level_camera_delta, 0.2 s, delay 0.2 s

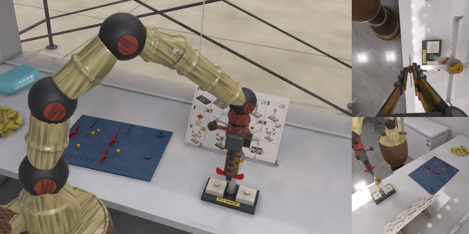R 217 846 953, -1 100 0, 33 0 94, 13. Base. Camera 1094, 2 55 83, 100 -4 0

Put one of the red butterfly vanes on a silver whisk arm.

R500510500500500500495 B500500500
